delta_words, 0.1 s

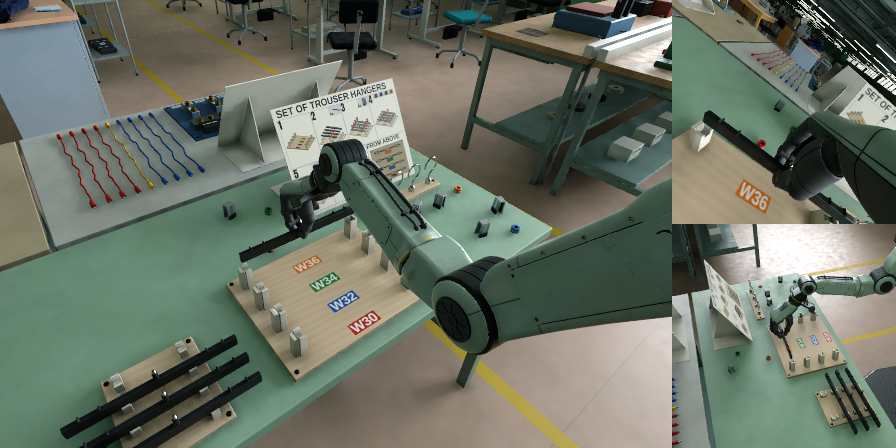R -69 602 715, 0 100 0, -61 0 80, 4, tips 20 43 148, 30 67 150, 8 66 149, -14 52 67. Base. Camera 709, 1 63 77, 100 -2 0

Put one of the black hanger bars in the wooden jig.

R down 9 ccw 1 close 4t502522492i498490496m499487493r500500500 B500500500
